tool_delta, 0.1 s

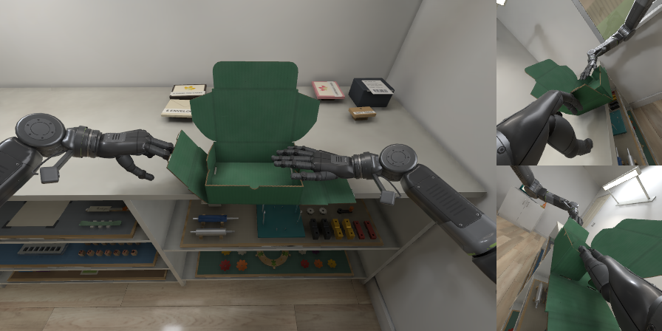R 142 453 381, -51 85 10, -82 -52 24, 29, tips 57 104 74, 27 143 97, 5 151 105, -18 145 97, -41 124 83. L -214 385 373, 43 89 12, -86 45 -24, 57, tips 15 -10 124, 24 -82 125, 6 -83 125, -10 -40 66, -22 -39 60. Base. Head 0 36. Camera 1274, 0 71 71, 100 0 0

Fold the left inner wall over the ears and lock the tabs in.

R501495509502499499503t500497505i500500500m500502497r500500500l501499503 L509465500499502503501t500500500i500501500m500500500r500500500l501500500 B500500500 E501500
